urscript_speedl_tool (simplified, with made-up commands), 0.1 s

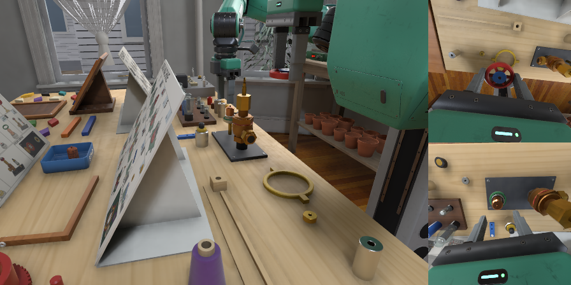R 35 206 839, 1 100 0, 41 0 -91, 56. L 130 73 496, 1 100 0, -20 0 98, 59. Base. Camera 344, 0 40 92, 100 0 0

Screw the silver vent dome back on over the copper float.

right: speedl(in_tool([-0.067, -0.004, -0.011, 0.06, 0.00, -1.97]), a=5)
right: rq_move(125)
left: speedl(in_tool([0.000, 0.000, 0.000, 0.00, 0.00, 0.00]), a=5)
left: rq_move(142)
set_base([0.000, 0.000, 0.00])
